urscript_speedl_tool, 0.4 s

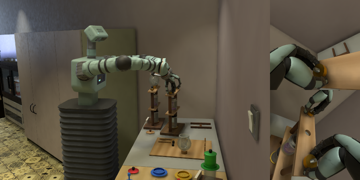R 225 394 1878, -1 100 -1, 78 1 62, 28, tips 11 18 105, 18 60 105, 3 59 105. L 284 397 2039, 0 100 0, -97 0 -24, 28, tips 14 -18 104, 17 -61 105, 3 -58 104. Base. Camera 697, -1 20 98, 100 3 0

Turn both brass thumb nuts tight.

speedl(in_tool([0.002, 0.001, 0.001, 0.00, -0.01, -1.50]), a=5) # right
rq_move(163) # right
set_thumb([0.002, 0.000, 0.000]) # right
set_index([0.000, 0.005, 0.000]) # right
set_middle([0.000, 0.004, 0.000]) # right
speedl(in_tool([0.000, -0.001, 0.000, -0.01, 0.00, -0.05]), a=5) # left
rq_move(164) # left
set_thumb([-0.004, 0.001, 0.000]) # left
set_index([0.000, 0.000, 0.000]) # left
set_middle([0.000, -0.006, 0.002]) # left
set_base([0.000, 0.000, 0.000])
